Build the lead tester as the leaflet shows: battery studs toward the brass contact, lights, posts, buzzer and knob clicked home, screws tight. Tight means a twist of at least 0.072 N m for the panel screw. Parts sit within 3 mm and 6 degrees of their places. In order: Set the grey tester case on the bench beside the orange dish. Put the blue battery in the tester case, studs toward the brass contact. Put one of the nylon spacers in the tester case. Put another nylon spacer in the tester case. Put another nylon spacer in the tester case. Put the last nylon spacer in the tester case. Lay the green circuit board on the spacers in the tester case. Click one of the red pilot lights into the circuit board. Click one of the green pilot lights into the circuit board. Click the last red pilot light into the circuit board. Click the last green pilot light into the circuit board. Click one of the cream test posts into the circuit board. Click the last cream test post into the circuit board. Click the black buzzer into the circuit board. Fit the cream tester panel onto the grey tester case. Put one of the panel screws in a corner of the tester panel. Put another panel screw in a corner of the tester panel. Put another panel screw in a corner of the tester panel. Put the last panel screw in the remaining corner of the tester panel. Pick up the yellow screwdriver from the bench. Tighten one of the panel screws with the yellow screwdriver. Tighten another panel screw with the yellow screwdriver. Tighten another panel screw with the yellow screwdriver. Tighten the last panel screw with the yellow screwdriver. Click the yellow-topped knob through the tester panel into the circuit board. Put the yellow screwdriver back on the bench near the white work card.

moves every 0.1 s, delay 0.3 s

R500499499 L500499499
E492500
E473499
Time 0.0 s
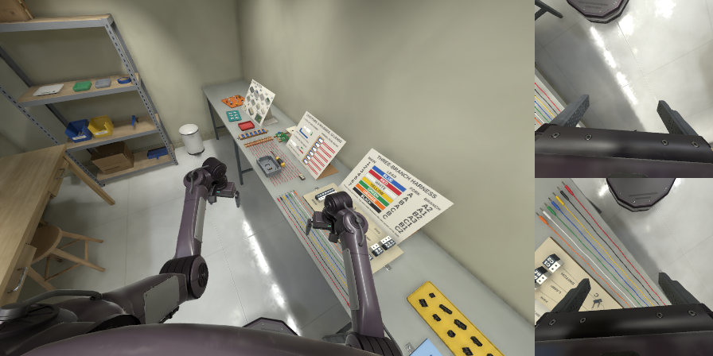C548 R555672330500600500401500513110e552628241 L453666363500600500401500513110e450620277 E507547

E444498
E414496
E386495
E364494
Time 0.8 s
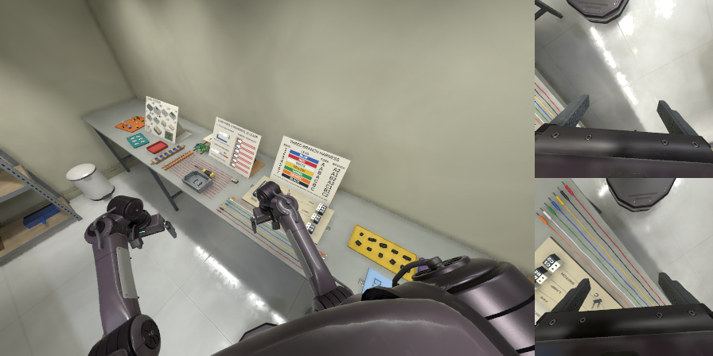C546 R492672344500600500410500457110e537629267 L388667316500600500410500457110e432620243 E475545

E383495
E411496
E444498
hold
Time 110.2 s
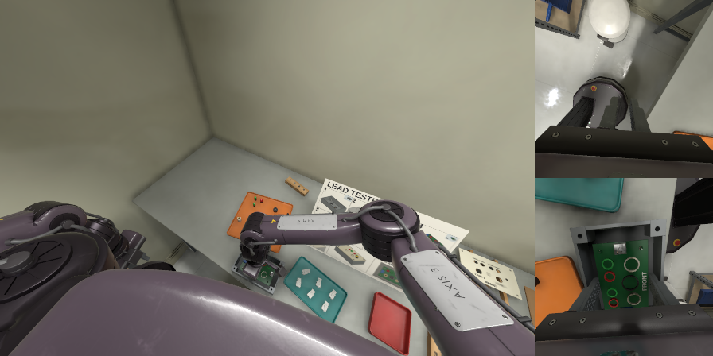C551 R492685291501600500456500410075e557583283 L402654287500600500523500597019e379539232 E520550

hold
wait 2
R501494499 L505500501500500500509
R501487499 L511501504
R500478499 L520504508
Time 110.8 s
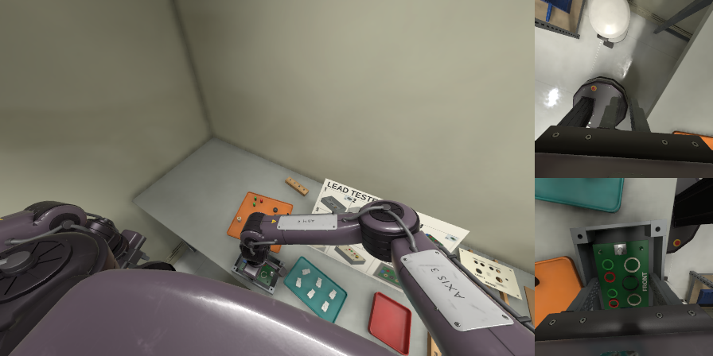C551 R492686291501600500456500410080e557583283 L402654287500600500523500597019e379539232 E520550

R503471497 L528506512
R517473489 L537508517
R533481480e533488500 L544509520
R542490474 L548509521
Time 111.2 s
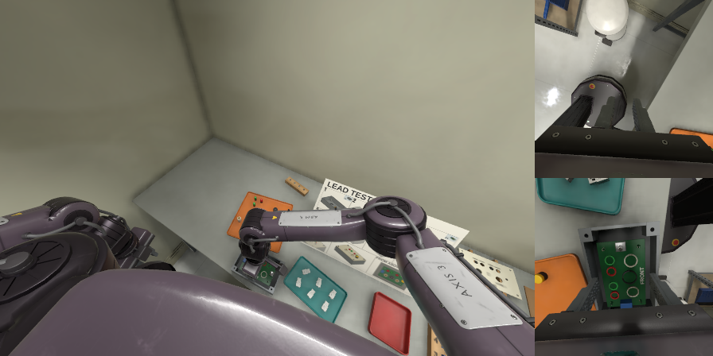C551 R493677291501600500456501410080e560579285 L410656291500600500523500597028e376543241 E520550

R546497471 L549509521
R546500470 L548509521
R546500471 L547509522
R546500471e542492481 L547510522
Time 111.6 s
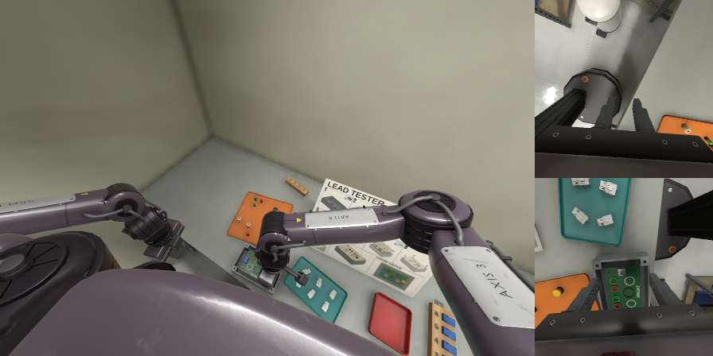C551 R507671282500600501456501410080e573575284 L428660299500600500523500597028e375549261 E520550

R545500471e541488479 L548510521
R545499471e543490472 L548510521e540514553
R546499472e544490465 L548509521e543512547
R547500471e545489457 L547509521e544512540
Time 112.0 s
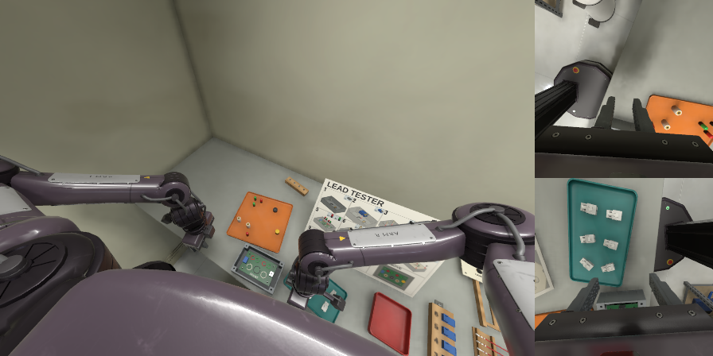C551 R527671269500600501456501410080e592573276 L448665309500600500523500597028e383559290 E520550

R546500471e547496441 L544510519
R545500471e546499424 L535513515
R546500470e537491417 L524515510
R546499471e526482415 L512514505
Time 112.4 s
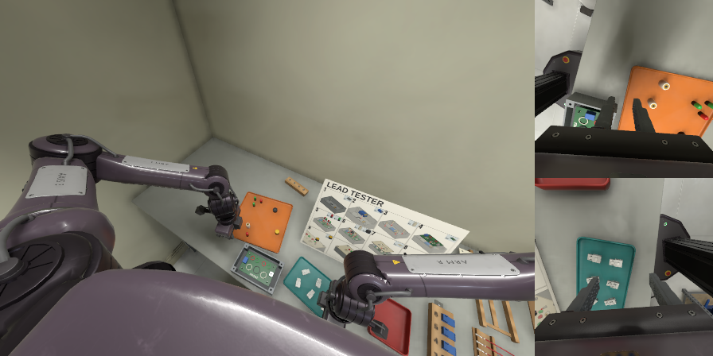C551 R547671257500600500456500410080e611569260 L469669319500600500523500597028e402565311 E520550

R545499472e515478413 L503511501
R543500472500501500500e502480412 L500506500
R542500473
R544499472e482481425
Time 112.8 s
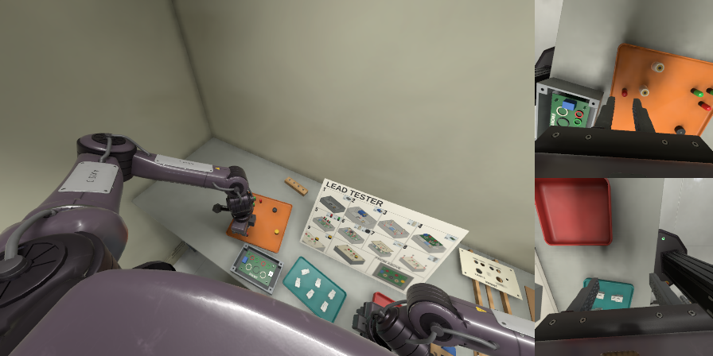C551 R567671244500600500456500410080e627565224 L478676323500600500523500597028e413569318 E520550

R546497472e477477437 Le501499501
R544492469e472475447 L499500499
R540485468500500499500e469475453
R534476469
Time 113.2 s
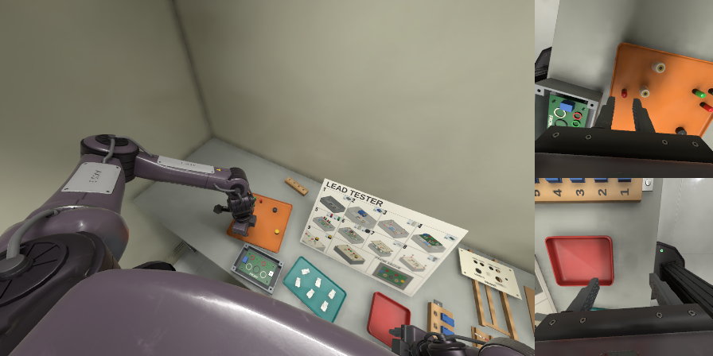C551 R587671233500600500455500411080e623557187 L478677324500600500523500597028e414571318 E520550

R529471470
R523472473
R518477478
R512484485
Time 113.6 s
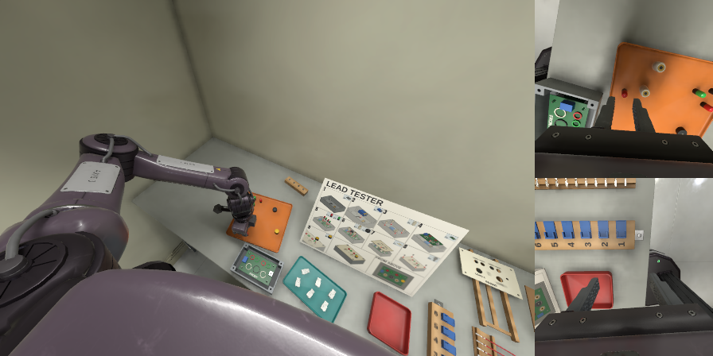C551 R604662219500600500455500411080e609544165 L478677324500600500523500597028e414570318 E520550

R507490491e489496492
R503495495
hold
hold
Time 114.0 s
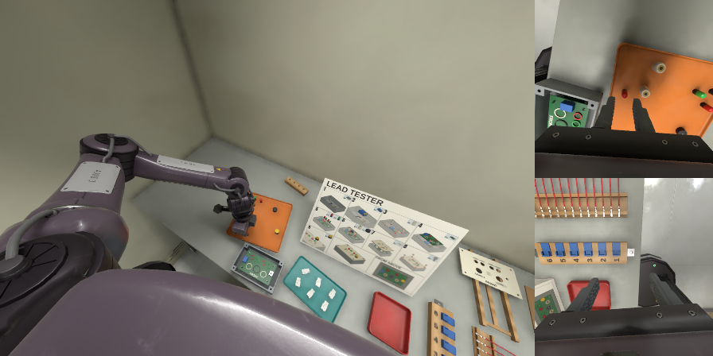C551 R611653211500600500455500411080e597536156 L478677324500600500523500597028e414570319 E520550

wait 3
R498499500 L498499499
R498500501
R498500500
hold
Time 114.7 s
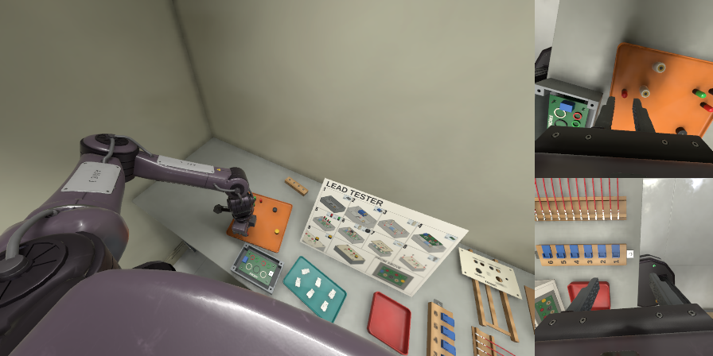C551 R612653210500600500455500411080e595536155 L478677324500600500523500597028e414570319 E520550

hold
L500504500
L500509501
L499516500
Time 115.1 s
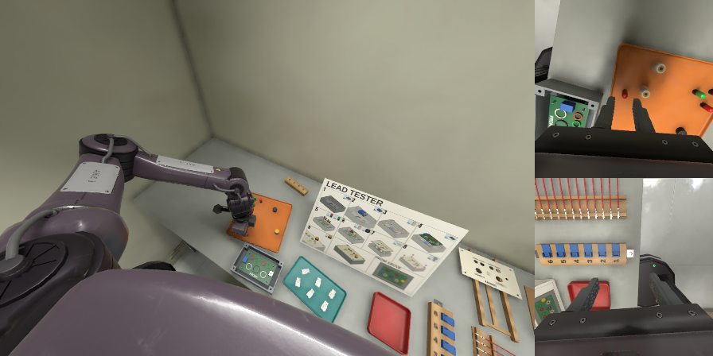C551 R611653210500600500455500411080e596536155 L478677324500600500523500597028e414570318 E520550

L499520500
L500517500
L499511499
L499505499
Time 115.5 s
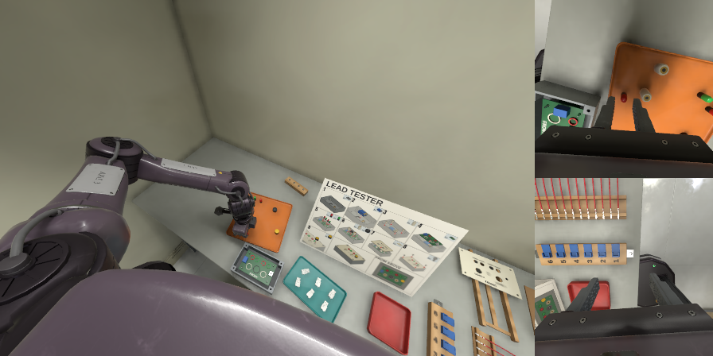C551 R611653210500600500455500411080e596536155 L478682324500600500523500597028e415572319 E520550

hold
hold
L499499500500500500478
hold
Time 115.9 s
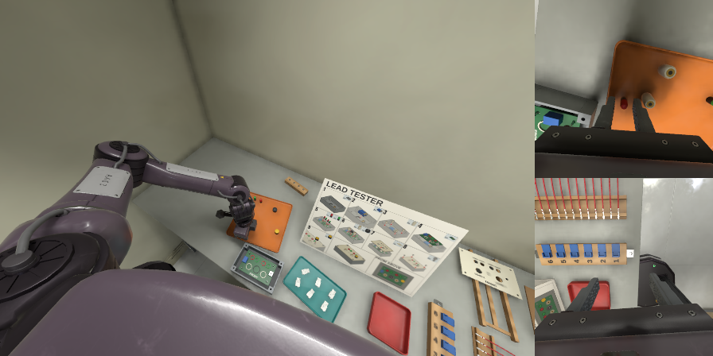C551 R611653210500600500455500411080e596536155 L478687324500600500523500597028e417575319 E520550

hold
hold
hold
hold
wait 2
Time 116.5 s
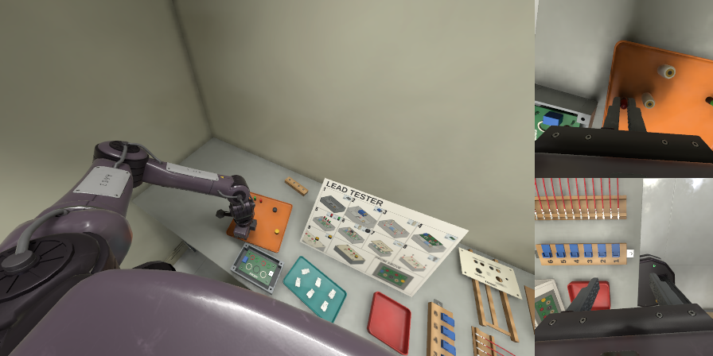C551 R611653210500600500455500411080e596536155 L478686324500600500523500597011e417575319 E520550

L499495499
L499488499
L499478500
L500469498
L503465488500503500500
L506467478500506500500
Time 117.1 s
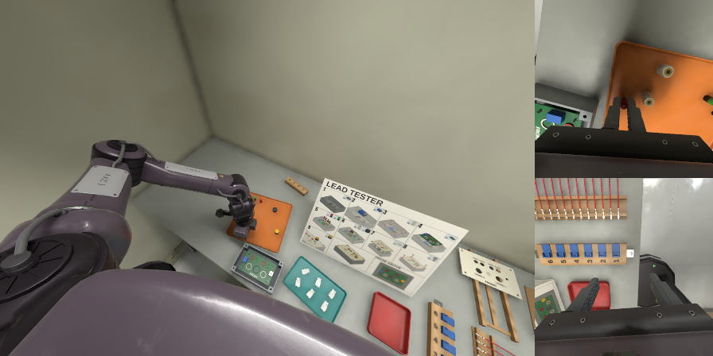C551 R611653210500600500455500411080e596536155 L478684324500600500523500597011e416574318 E520550

L510480464499509500500e505495504
L513494455499512500500e514502507
L512502458500512500500
L509505467500509500500
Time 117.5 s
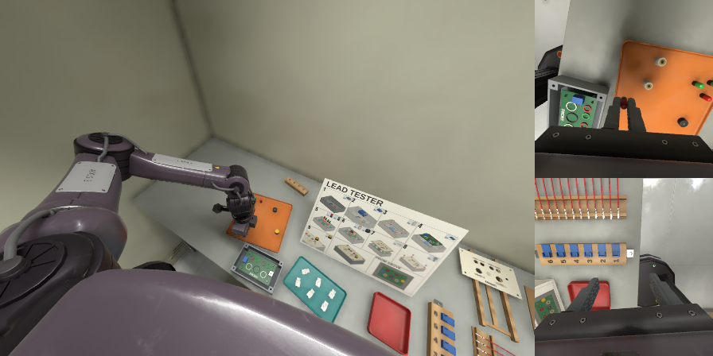C551 R611653210500600500455500411080e596536155 L480670319500600501528499596011e413568318 E520550

L505507480500505500500
L501509491
L499506497
hold
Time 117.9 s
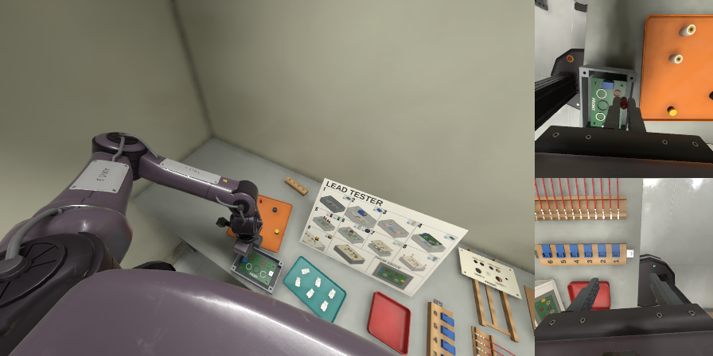C551 R611653210500600500455500411080e596536155 L485669302500600500543500590011e419571321 E520550

hold
hold
L498503499
L498508499500501500500
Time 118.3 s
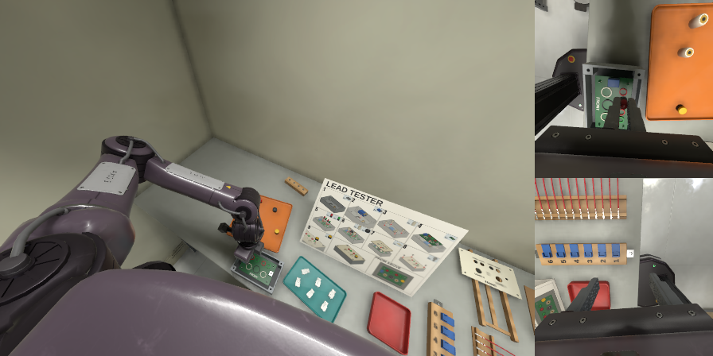C551 R611653210500600500455500411080e596536155 L485672300500600500544500590011e421573321 E520550

L498512499
L498514499
L499513499
L499510500
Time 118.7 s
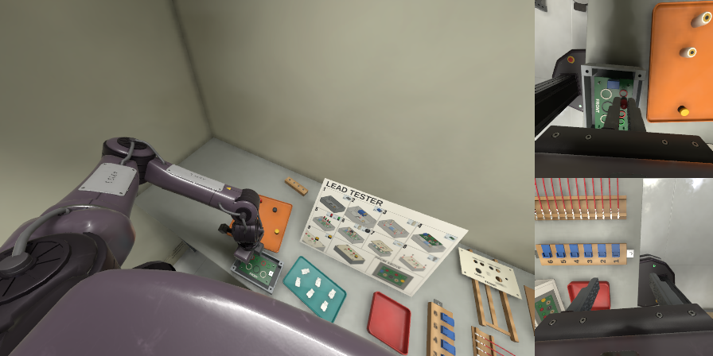C551 R611653210500600500455500411080e596536155 L485674300500600500545500589011e421574321 E520550

L499507499
L499506499
hold
hold
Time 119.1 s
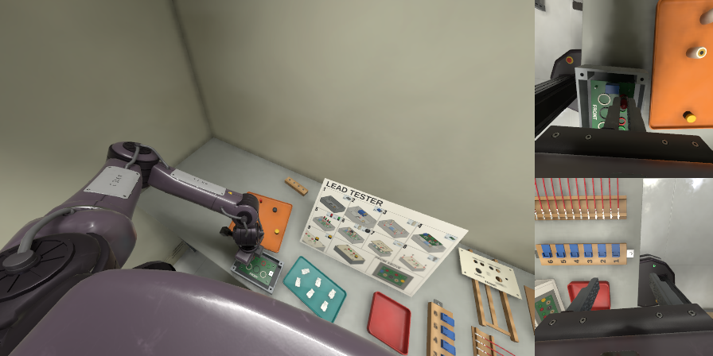C551 R611653210500600500455500411080e596536155 L485680300500600500545500589011e421577320 E520550

L499501500
hold
L499500500
hold
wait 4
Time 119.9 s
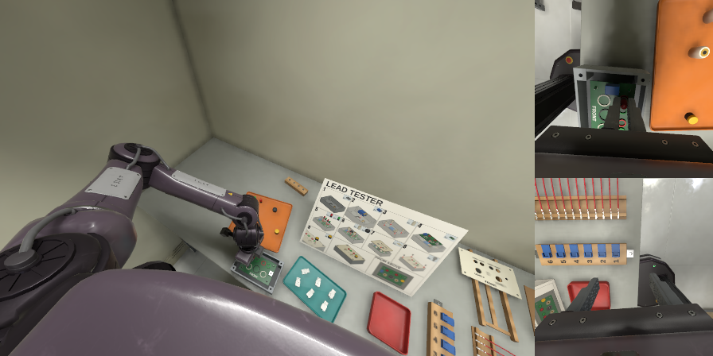C551 R611653210500600500455500411080e596536155 L485681300500600500545500589011e422577320 E520550

hold
hold
L499500499500500500514
L499500499500500500507
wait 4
L499499500
hold
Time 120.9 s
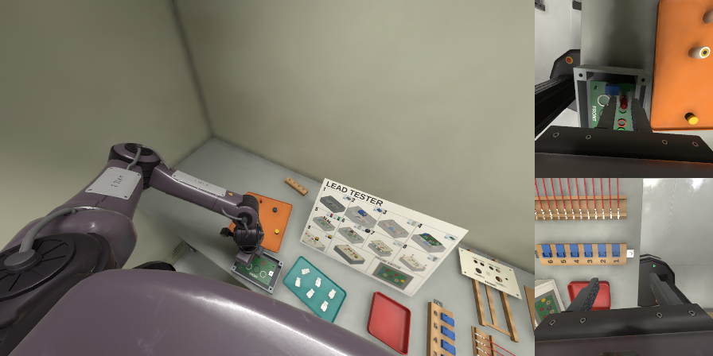C551 R611653210500600500455500411080e596536155 L485681300500600500545500589025e422577320 E520550

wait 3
L499496500
L499491500500500499511
L499483503
L498478509500501500500
